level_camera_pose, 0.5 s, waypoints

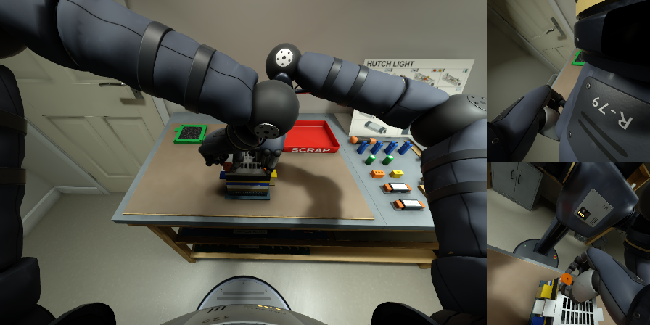R 64 309 267, -1 100 0, -27 0 -96, 9, tips 16 30 124, 16 64 125, 6 45 63, -10 43 56, -22 42 51. L -41 307 270, 0 100 1, 81 1 -59, 9, tips 15 -30 124, 16 -64 125, 7 -45 63, -10 -42 56, -22 -42 51. Base. Head 0 48. Camera 466, 0 74 67, 100 0 0
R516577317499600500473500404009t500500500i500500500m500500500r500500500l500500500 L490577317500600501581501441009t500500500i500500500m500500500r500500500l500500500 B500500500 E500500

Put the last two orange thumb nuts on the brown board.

R516575317499600500473500404000t497504499i501496499r499499500l501500501 L490575317500600500581500442000t502487497i501512496r500501500
